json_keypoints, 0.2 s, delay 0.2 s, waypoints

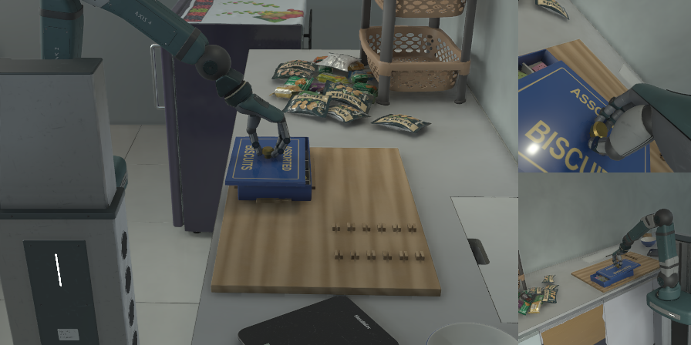R 37 -448 102, -4 -1 -100, -3 -100 1, 19, tips 15 29 124, 24 64 126, 6 62 125. Base. Camera -1467 -465 783, 90 2 -44, 2 -100 -1
{"arm": {"points": [40.9, -447.3, 222.4, 37.3, -428.8, 102.3, 35.9, -467.7, 102.6], "thumb": [15.4, 29.0, 124.1], "index": [23.7, 63.9, 125.6], "middle": [6.0, 62.0, 124.9]}, "base": [0.0, 0.0, 0.000]}

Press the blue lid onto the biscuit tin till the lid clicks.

{"arm": {"points": [52.8, -412.9, 221.8, 49.7, -400.8, 101.8, 49.1, -426.0, 101.9], "thumb": [17.2, 47.6, 118.2], "index": [22.3, 54.8, 122.3], "middle": [6.3, 53.5, 121.2]}, "base": [-0.1, 0.0, 0.001]}
